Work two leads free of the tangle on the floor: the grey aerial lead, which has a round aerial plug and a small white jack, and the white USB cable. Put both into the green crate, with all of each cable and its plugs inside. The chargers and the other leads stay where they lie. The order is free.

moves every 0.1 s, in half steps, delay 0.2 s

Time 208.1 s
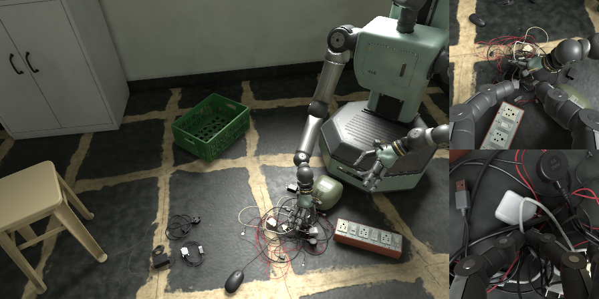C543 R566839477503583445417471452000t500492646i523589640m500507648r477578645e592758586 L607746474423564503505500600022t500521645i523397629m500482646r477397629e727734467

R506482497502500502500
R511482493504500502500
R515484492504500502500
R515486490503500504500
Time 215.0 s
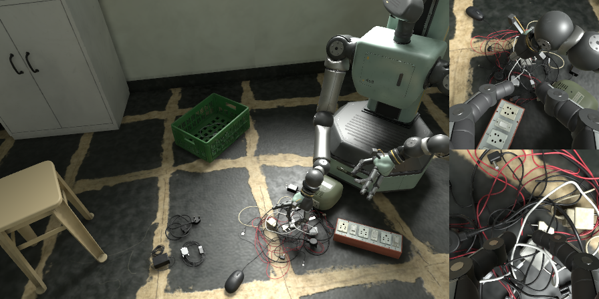C543 R548827471461587470426490566016t500482645i523603629m500516647r477603629e597766574 L607757474423564503505500600022t500521645i523397629m500482646r477397629e726745467

R502540502
R502532502500500500500
R500526502
R500522500
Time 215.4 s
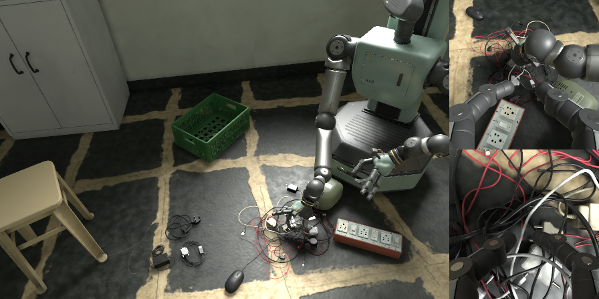C543 R547838470459587474427486567016t500482645i523603629m500516647r477603629e597763567 L607757474423564503505500600022t500521645i523397629m500482646r477397629e726745467

R502514500
hold
hold
hold
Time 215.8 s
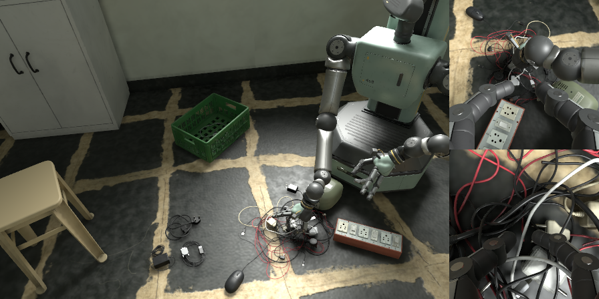C543 R547842470459587474427486567016t500482645i523603629m500516647r477603629e598762565 L607757474423564503505500600022t500521645i523397629m500482646r477397629e726745467

hold
Rt500504500m500496500
Rt500505500m500495500
Rt500505500m500495500
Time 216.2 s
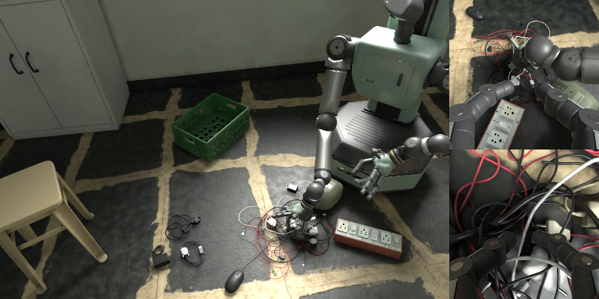C543 R547842470459587474427486567016t500483645i523603629m500516647r477603629e598762565 L607757474423564503505500600022t500521645i523397629m500482646r477397629e726745467

Rt500505500m500495500
Rt500505500m500495500
Rt500505500m500495500
Rt500505500m500494500
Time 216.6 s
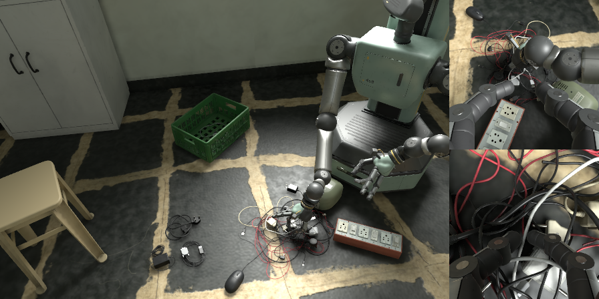C543 R547842470459587474427486567004t500488645i523603629m500510647r477603629e598762565 L607757474423564503505500600022t500521645i523397629m500482646r477397629e726745467

Rt500506500m500493499
Rm500492499
Rt500505498m500493497
Rt500509496i500497503m500486494r500498502
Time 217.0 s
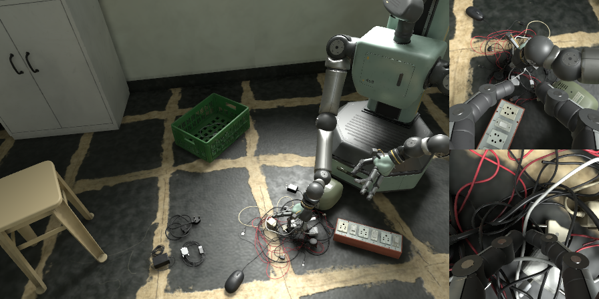C543 R547842470459587474427486567001t500490646i523603629m500509649r477603629e598762565 L607757474423564503505500600022t500521645i523397629m500482646r477397629e726745467

Rt500513494i500494505m500481491r500495505
Ri500494505r500493506
Ri500494505r500493505
Ri500494505m500481491r500494505
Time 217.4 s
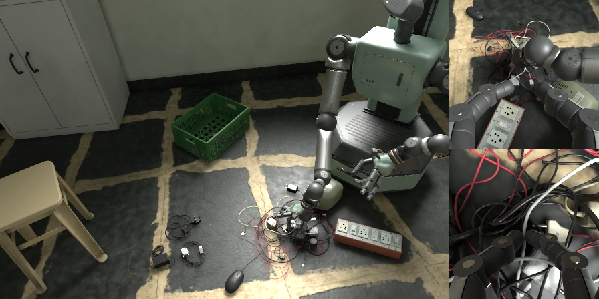C543 R547842470459587474427486567000t500491646i523599632m500508649r477600632e598762565 L607757474423564503505500600022t500521645i523397629m500482646r477397629e726745467

Ri500493505r500493505
Ri500493505r500493504
R500496500i500494504r500495503
R498488500i500494504
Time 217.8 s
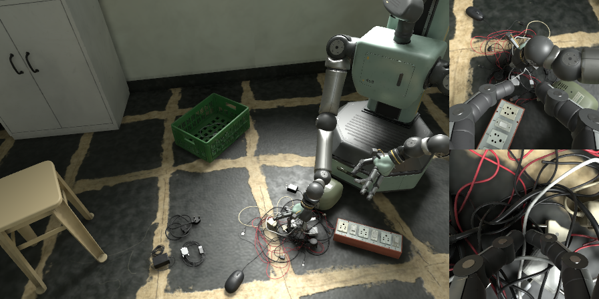C543 R547842470459587474427486567000t500491646i523592638m500508649r477592638e598762565 L607757474423564503505500600022t500521645i523397629m500482646r477397629e726745467

R498480502i500496502r500502499
R495478505500498500500
R493480507500494500500i500499501
R486486512500488498500i500497502e485510524
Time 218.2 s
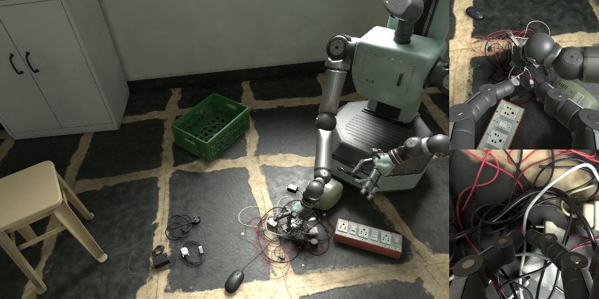C543 R547839470459587474427486567000t500491646i523585642m500508649r477586642e597762566 L607757474423564503505500600022t500521645i523397629m500482646r477397629e726745467

R482490514502484498500i500498501e482510528
R480492516502480498500i500502499
R480494518502478496500i500501499
R480496518502480496500
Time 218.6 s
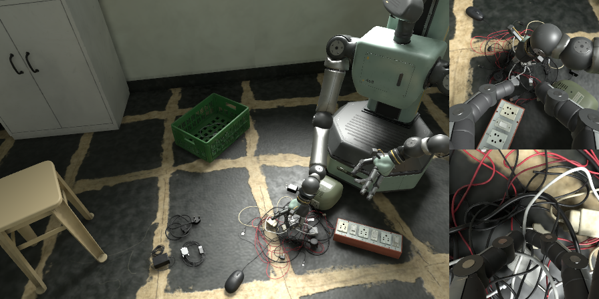C543 R544837473462588471421485560000t500491646i523583643m500508649r477589640e595764571 L607757474423564503505500600022t500521645i523397629m500482646r477397629e726745467

R484496512500484498500i500501499
R489496507500490500500i500499500
Ri500497501
hold
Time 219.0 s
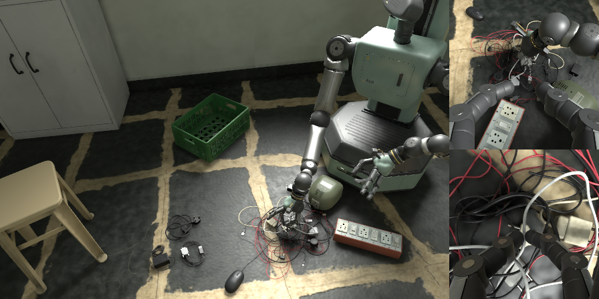C543 R540836476468589467413486548000t500491646i523585642m500508649r477589640e593766576 L607757474423564503505500600022t500521645i523397629m500482646r477397629e726745467

Ri500496502
Ri500496502
hold
L500500500t500499500
L492512499498506500500t500498500m500501500
L482528498494512499500t500492497i500503502m500511496r500503502
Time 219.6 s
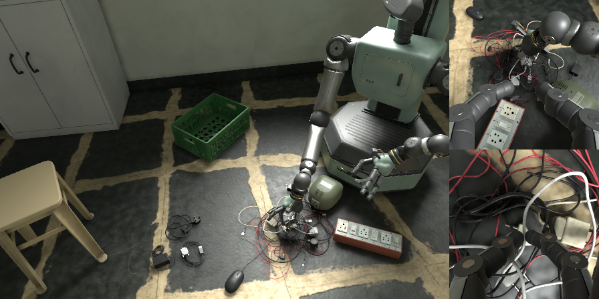C543 R540836476468589467413486548000t500491646i523578645m500508649r477589640e593766576 L607757474423564503505500600022t500521645i523397629m500482646r477397629e726745467

L471550494490522497500t500498500i500501500m500502500r500501500
L461568493488528496500t500495499i500501500m500505499r500501500
L455576490486532496500t500502501i500498498m500496502r500498498
L455578492484532496500t500501501i500499500r500499500
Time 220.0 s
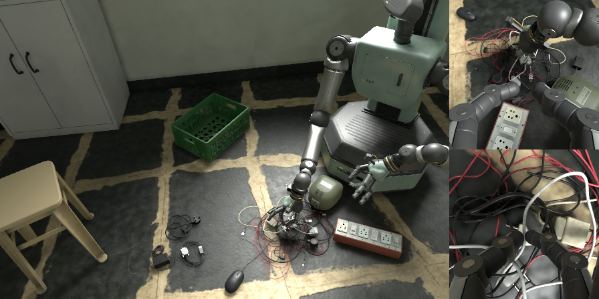C543 R540836476468589467413486548000t500491646i523578645m500508649r477589640e593766576 L602766473425566509517505598013t500517644i523399630m500487645r477399630e724748468

L455576492484532496500
L455578492484532496500i500499500m500499501r500499500
L455576490484532496500
L455576490485532494500
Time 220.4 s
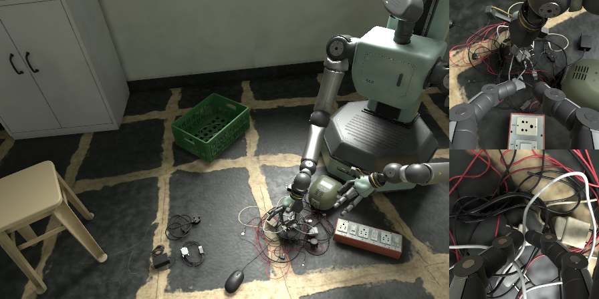C543 R540836476468589467413486548000t500491646i523578645m500508649r477589640e593766576 L593783471431569519540514591016t500518645i523397629m500484646r477397629e714751469

L455574492484532496500
L458572495486532496500
L462570495490524497500
L464570497492512497500
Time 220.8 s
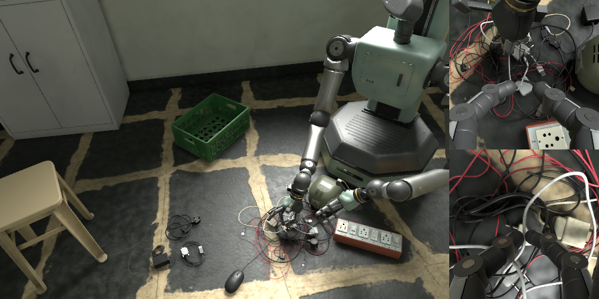C543 R540836476468589467413486548000t500491646i523578645m500508649r477589640e593766576 L583800469439574528561522576016t500518645i523398630m500484647r477398630e700751468

L466572500496504499500
L466572502
L471566502
L477552503
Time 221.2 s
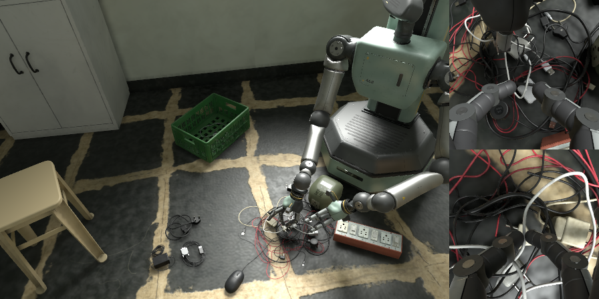C543 R540836476468589467413486548000t500491646i523578645m500508649r477589640e593766576 L575816468443576530568524569016t500518645i523398630m500484647r477398630e687751470

L486528502
L494508501
hold
hold
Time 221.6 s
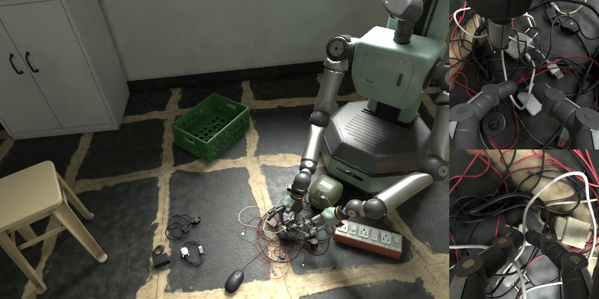C543 R540836476468589467413486548000t500491646i523578645m500508649r477589640e593766576 L571826469442576530568524569016t500518645i523398630m500484647r477398630e680751473

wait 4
L500498498
hold
hold
hold
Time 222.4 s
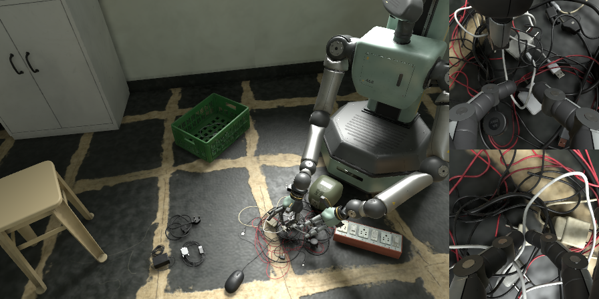C543 R540836476468589467413486548000t500491646i523578645m500508649r477589640e593766576 L571826468442576530568524569016t500518645i523398630m500484647r477398630e680752473

L495512509502500496500
L488526515507500493500
L486530516507502493500
L490528513505502495500
L495524509
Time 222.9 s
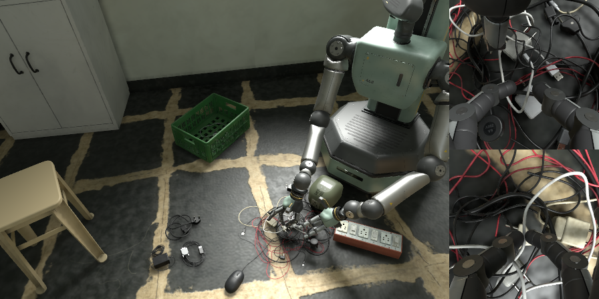C543 R540836476468589467413486548000t500491646i523578645m500508649r477589640e593766576 L570829470444577532568521570016t500518645i523398630m500484647r477398630e675751474

L498522504
L498520500500498500500
L498518502
L500510502
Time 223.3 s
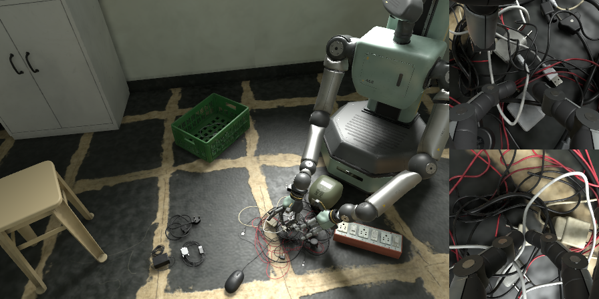C543 R540836476468589467413486548000t500491646i523578645m500508649r477589640e593766576 L569835472447577534569518570016t500518645i523398630m500484647r477398630e669749476

L502502500
hold
hold
Lt500498500i500499499m500503500r500499499
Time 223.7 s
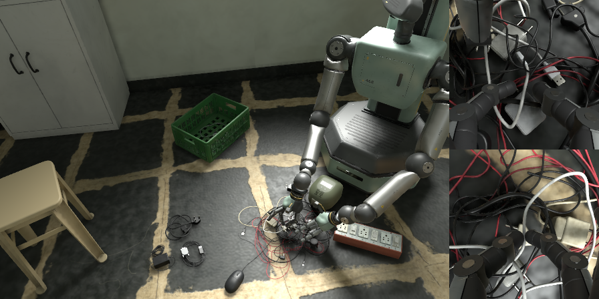C543 R540836476468589467413486548000t500491646i523578645m500508649r477589640e593766576 L568838472446577533569517570016t500518645i523398630m500484647r477398630e667749477

Lt500495500m500506500
Lt500495500
Lt500495500m500506500
Lt500495500m500506500
Lt500495500m500506500
Lt500495500m500505500
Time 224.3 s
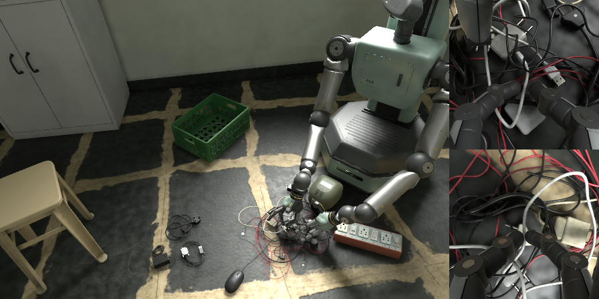C543 R540836476468589467413486548000t500491646i523578645m500508649r477589640e593766576 L568838472446578533569517570006t500513645i523399630m500490647r477399630e667749477

Lt500494500m500507500
Lt500494499m500506499
Lt500493499
Lt500494497i500499499m500509496r500499499
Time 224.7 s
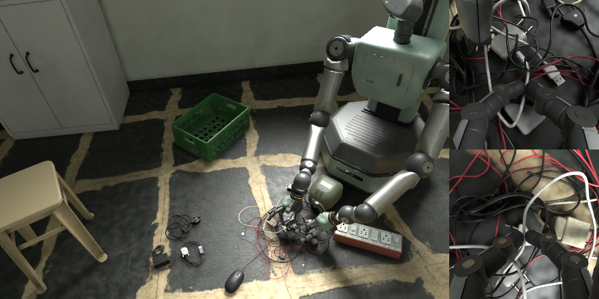C543 R540836476468589467413486548000t500491646i523578645m500508649r477589640e593766576 L568838472446578533569517570000t500510646i523399630m500494648r477399630e667749477

L500496498t500491496i500501501m500514494r500501501
L504492488t500488494i500505504m500519491r500505504
L507488479i500507506r500507506
L510486473i500507505r500507505
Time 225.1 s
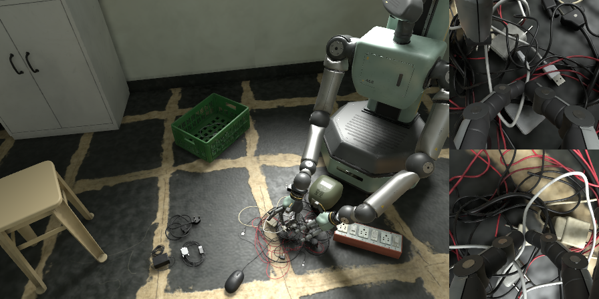C543 R540836476468589467413486548000t500491646i523578645m500508649r477589640e593766576 L568837471446578533569517570000t500509646i523399631m500495648r477399631e667749477

L510484471i500506505r500506505
L512482473i500507504r500507504
L515482476i500507504r500507504
L519482474i500506504r500506504
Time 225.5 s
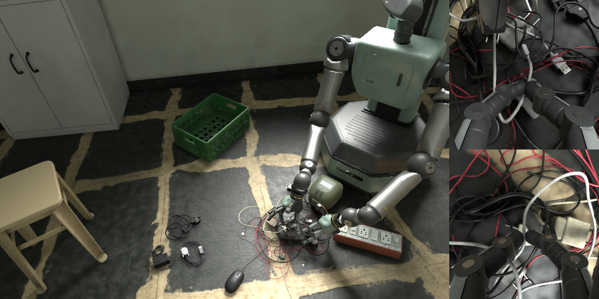C543 R540836476468589467413486548000t500491646i523578645m500508649r477589640e593766576 L570835466446578533569518570000t500508646i523407637m500496648r477407637e667747474

L519482476i500507504r500507504
L512488487
Li500502501r500502501
Li500502501r500502501
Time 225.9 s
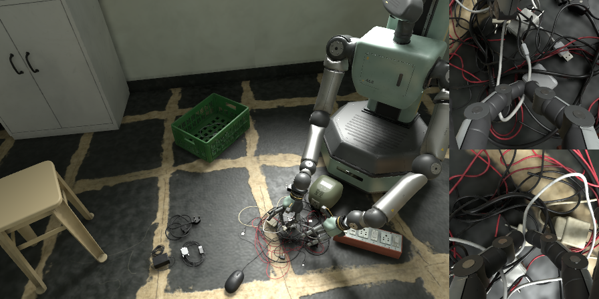C543 R540836476468589467413486548000t500491646i523578645m500508649r477589640e593766576 L574831461446577533569517570000t500508646i523415642m500496648r477415642e671746471

hold
hold
hold
Li500501500r500501500
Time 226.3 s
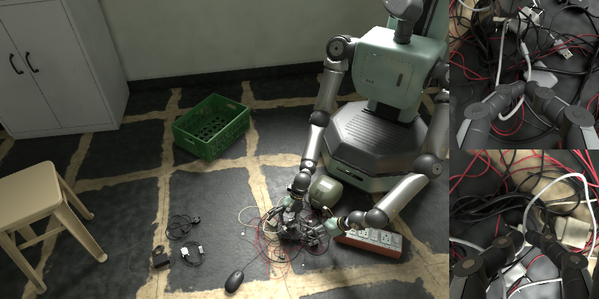C543 R540836476468589467413486548000t500491646i523578645m500508649r477589640e593766576 L574831460446577533569517570000t500508646i523419644m500496648r477419644e671746471

L500496500
L500480500i500501500r500501500
L500462502i500502501r500502501
L502450502
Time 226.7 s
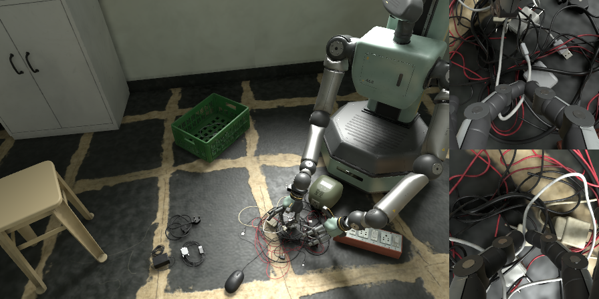C543 R540836476468589467413486548000t500491646i523578645m500508649r477589640e593766576 L574831460446577533569517570000t500508646i523420644m500496648r477420644e671746471

L501448504
L506452501500496500500
L512460500502490498500
L516470500502482496500
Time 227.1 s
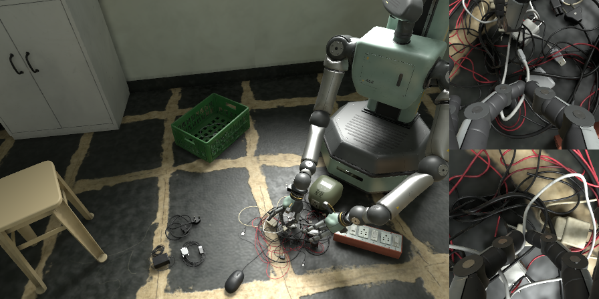C543 R540836476468589467413486548000t500491646i523578645m500508649r477589640e593766576 L574822461446577533569517570000t500508646i523422645m500496648r477422645e676746469

L518474500502472496500
L522476499504468497500e554520507
L525478497504466497500
L527478497504466497500
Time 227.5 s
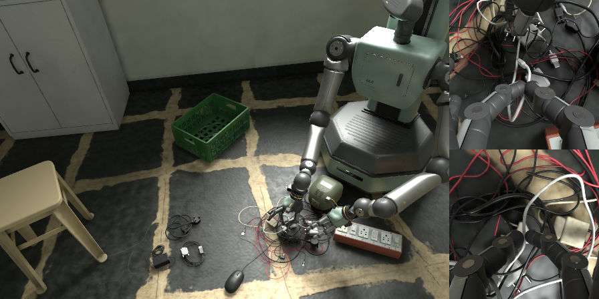C543 R540836476468589467413486548000t500491646i523578645m500508649r477589640e593766576 L577815461444578527559515579000t500508646i523422645m500496648r477422645e685750469

L528480500504466497500
L527478495504466497500
L526480499505470495500
L522484499502476496500
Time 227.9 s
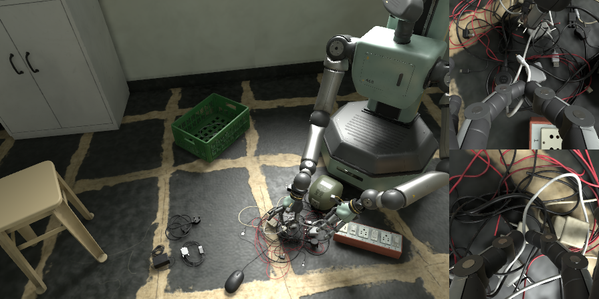C543 R540836476468589467413486548000t500491646i523578645m500508649r477589640e593766576 L582811460441579515537510592000t500508646i523422645m500496648r477422645e696754472

L514490500502482498500
L506494501
L502496500500498500500
hold
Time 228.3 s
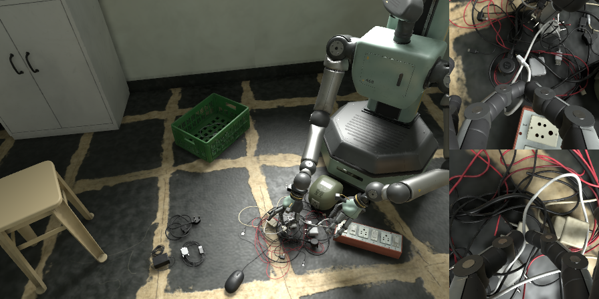C543 R540836476468589467413486548000t500491646i523578645m500508649r477589640e593766576 L587808460441580506519507598000t500508646i523422645m500496648r477422645e702756474

hold
hold
hold
hold
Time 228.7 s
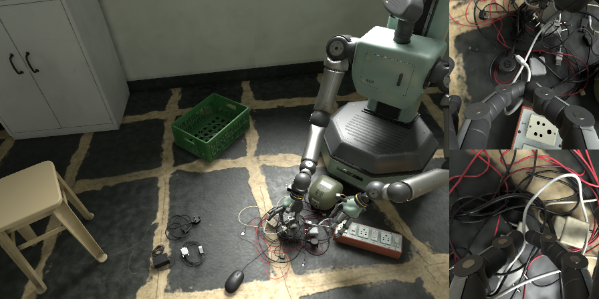C543 R540836476468589467413486548000t500491646i523578645m500508649r477589640e593766576 L587807460441580506518507598000t500508646i523422645m500496648r477422645e702756474

R509498491494508501500
R521498480487514504500
R528500471483520506500
R528502467481522508500
